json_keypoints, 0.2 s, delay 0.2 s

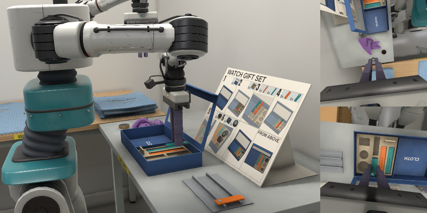R 387 -71 68, 0 0 -100, -2 100 0, 21. L 370 330 313, 0 0 -100, -100 -8 0, 12. Base. Camera 84 -1127 447, 23 95 -23, 97 -24 -4
{"right": {"points": [386.5, -70.8, 188.0, 387.0, -91.0, 68.0, 386.0, -50.3, 68.1]}, "left": {"points": [369.4, 329.5, 432.8, 353.9, 328.3, 312.8, 385.5, 331.0, 312.9]}, "base": [0.0, 0.0, 0.000]}

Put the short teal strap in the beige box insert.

{"right": {"points": [388.5, -65.4, 168.2, 389.7, -80.3, 48.2, 387.1, -50.7, 48.2]}, "left": {"points": [369.1, 329.2, 433.2, 353.7, 328.0, 313.2, 385.3, 330.7, 313.3]}, "base": [-0.1, 0.0, 0.000]}
